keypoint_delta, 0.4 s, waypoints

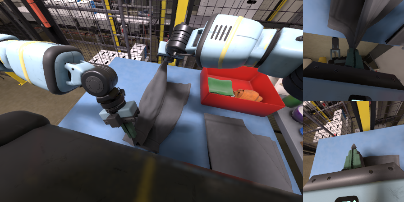R 78 295 500, -7 68 73, 99 16 -5, 3. L -71 367 116, 31 85 -42, 93 -36 -5, 3. Base. Head 14 54. Camera 503, 0 81 58, 100 0 0

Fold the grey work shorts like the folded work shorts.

R457486507489486509480487512 L479483509482506498472505499 B500500500
